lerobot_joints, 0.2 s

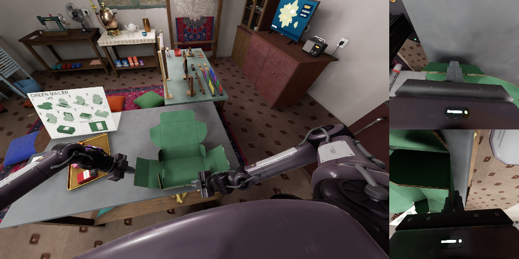R joints 54 55 -121 118 7 -28 20, 313 -60 820, 36 51 -78, -93 10 -36, 3. L joints 52 60 -76 94 -60 8 23, 430 215 875, -4 -50 -87, 100 -8 0, 0. Torso joints 812. Base. Head -15 52. Camera 120 -6 1521, 60 -17 -78, -26 -97 1
{"right_j1.pos": 54.4, "right_j2.pos": 54.8, "right_j3.pos": -121.4, "right_j4.pos": 117.6, "right_j5.pos": 7.0, "right_j6.pos": -27.9, "right_j7.pos": 20.1, "right_grip.pos": 2, "left_j1.pos": 52.4, "left_j2.pos": 60.2, "left_j3.pos": -75.8, "left_j4.pos": 94.1, "left_j5.pos": -60.0, "left_j6.pos": 7.9, "left_j7.pos": 22.9, "left_grip.pos": 0, "t1.pos": 811.9, "forward.pos": 0.0, "left.pos": 0.0, "turn_left.pos": 0.0, "pan.pos": -15.1, "tilt.pos": 51.6}

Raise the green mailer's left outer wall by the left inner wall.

{"right_j1.pos": 54.8, "right_j2.pos": 53.6, "right_j3.pos": -120.7, "right_j4.pos": 117.5, "right_j5.pos": 4.4, "right_j6.pos": -30.3, "right_j7.pos": 21.7, "right_grip.pos": 0, "left_j1.pos": 53.4, "left_j2.pos": 58.4, "left_j3.pos": -74.3, "left_j4.pos": 98.7, "left_j5.pos": -61.8, "left_j6.pos": 5.3, "left_j7.pos": 28.7, "left_grip.pos": 0, "t1.pos": 811.9, "forward.pos": -0.1, "left.pos": 0.2, "turn_left.pos": 0.0, "pan.pos": -15.1, "tilt.pos": 51.6}
